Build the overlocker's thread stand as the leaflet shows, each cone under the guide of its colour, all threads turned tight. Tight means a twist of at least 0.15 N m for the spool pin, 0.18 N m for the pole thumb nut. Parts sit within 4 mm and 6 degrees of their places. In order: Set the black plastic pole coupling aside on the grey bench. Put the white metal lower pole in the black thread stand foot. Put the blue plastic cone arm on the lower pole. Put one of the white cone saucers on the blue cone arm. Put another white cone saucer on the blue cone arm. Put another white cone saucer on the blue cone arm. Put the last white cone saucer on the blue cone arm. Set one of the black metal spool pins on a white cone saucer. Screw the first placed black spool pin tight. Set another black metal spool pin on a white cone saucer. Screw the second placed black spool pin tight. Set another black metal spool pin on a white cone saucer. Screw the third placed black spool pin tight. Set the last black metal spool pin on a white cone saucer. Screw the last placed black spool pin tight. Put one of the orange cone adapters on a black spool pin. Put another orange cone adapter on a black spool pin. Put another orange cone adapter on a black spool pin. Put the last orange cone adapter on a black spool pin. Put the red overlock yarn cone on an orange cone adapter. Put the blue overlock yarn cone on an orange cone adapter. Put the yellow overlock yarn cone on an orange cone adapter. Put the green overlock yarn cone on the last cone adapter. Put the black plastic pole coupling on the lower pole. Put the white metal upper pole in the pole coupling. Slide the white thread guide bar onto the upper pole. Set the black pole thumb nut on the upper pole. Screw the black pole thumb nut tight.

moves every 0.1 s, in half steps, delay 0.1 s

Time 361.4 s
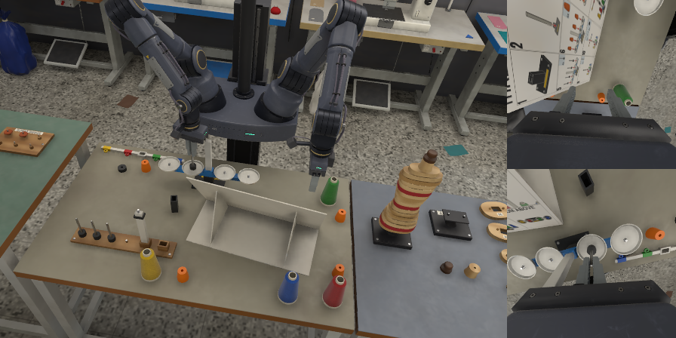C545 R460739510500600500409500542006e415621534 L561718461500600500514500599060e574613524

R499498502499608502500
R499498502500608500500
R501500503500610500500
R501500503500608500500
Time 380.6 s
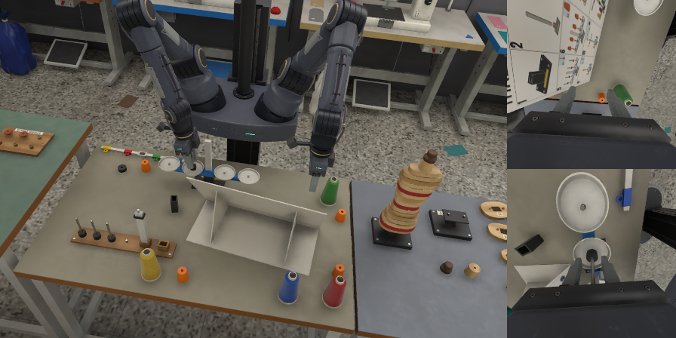C545 R460748510517598496522500597036e422620530 L561718461500600500514500599060e574613524

R494406498500496500497
R473440470499488502500
R451484439501478503500
R438510423502474505500
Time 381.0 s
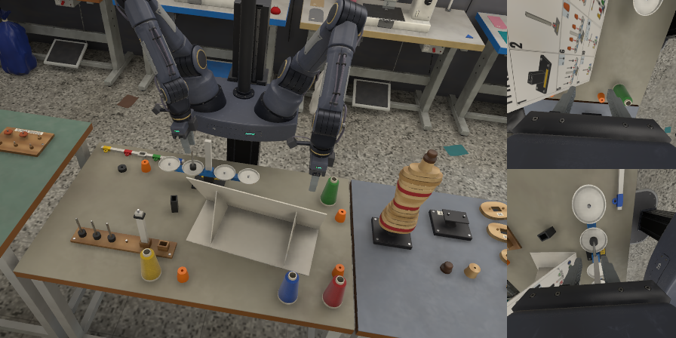C545 R458730507516599496518501598036e415613548 L561718462500600500514500599060e574613524

R433516421500472506500
R432518423500472506500
R434518424500474506500
R435520422498474506500
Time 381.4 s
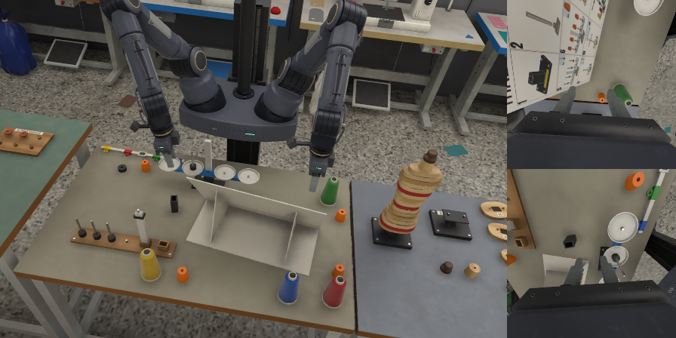C545 R444733490513599501497499600033e409621539 L561718461500600500514500599060e574613524

R435520422497472507500
R435518422497472507500
R436516423498472506500
R435518422498472506500
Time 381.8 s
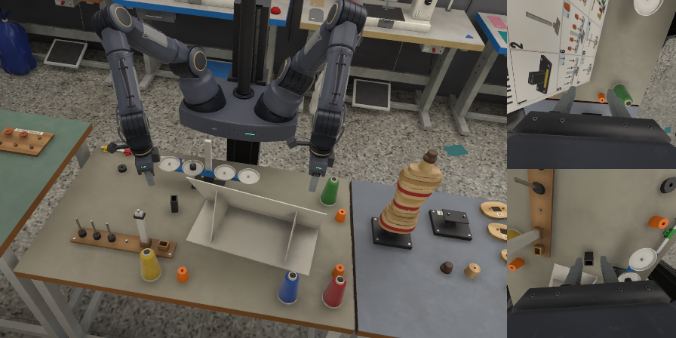C545 R429738472508600502477500597033e404632530 L561718461500600500514500599060e574613524

R436518423496474505500
R436518423495474507500
R436518423495472507500
R438518423496472505500
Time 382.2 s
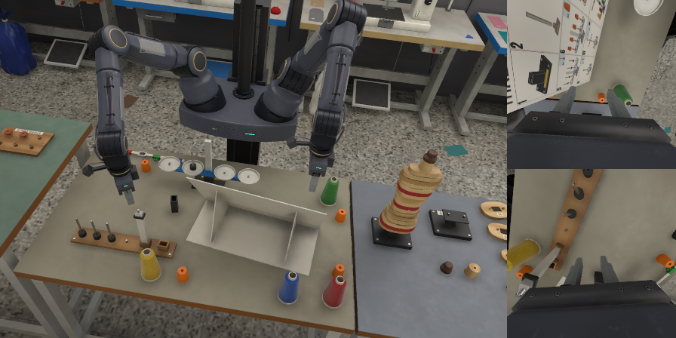C545 R415742454504600502457500590033e402645521 L561718461500600500514500599060e574613524

R442516429496476505500
R459510447496482505500
R477504467497488503500
R489500485
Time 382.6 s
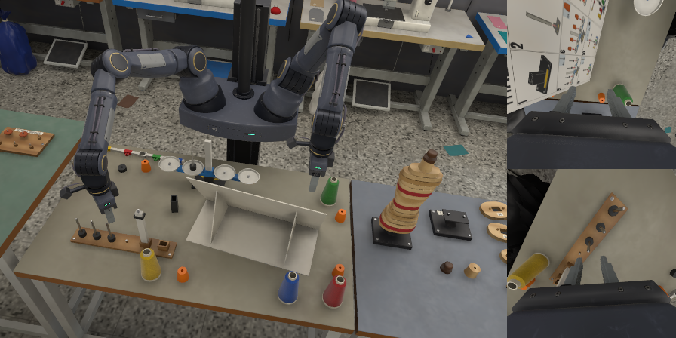C545 R403746440501600501442500581033e403658512 L561718461500600500514500599060e574613524

hold
hold
hold
hold
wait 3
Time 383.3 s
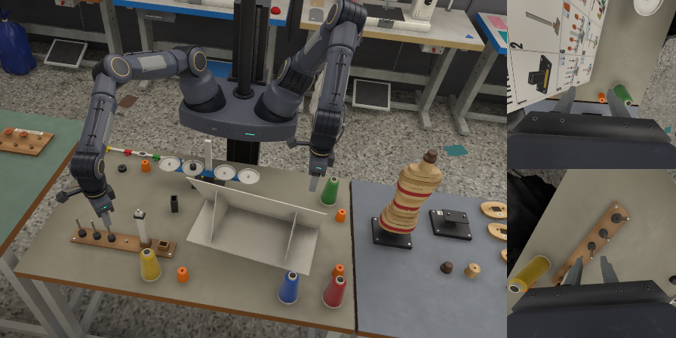C545 R401746437500600500440500580033e404660511 L561718461500600500514500599060e574613524

R501506503
R503516503
R503528503
R501534503
R501528503
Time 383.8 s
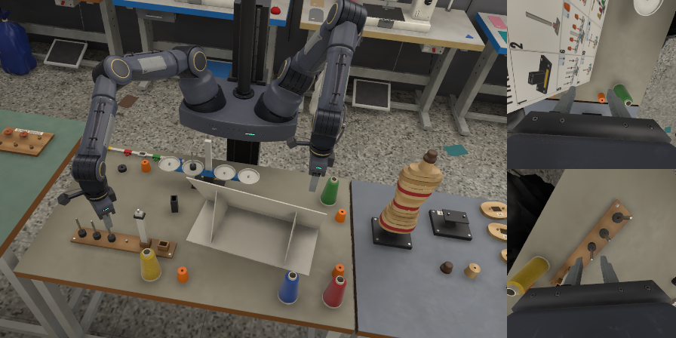C545 R402750438501600500440500580033e404662511 L561718461500600500514500599060e574613524

R501518503
hold
hold
R501498503500500500467
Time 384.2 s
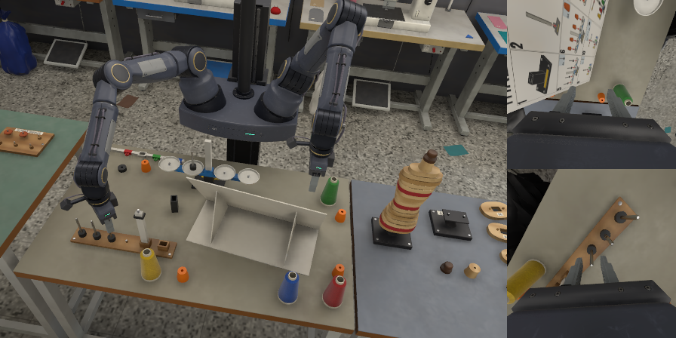C545 R402754438500600500440500580033e404664510 L561718461500600500514500599060e574613524

hold
hold
hold
hold
hold
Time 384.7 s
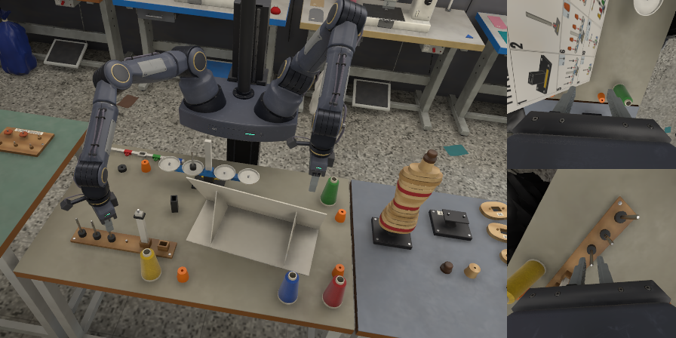C545 R402755438501600500440500580014e404664510 L561718461500600500514500599060e574613524

hold
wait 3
R499488502
R499476502
R502464501
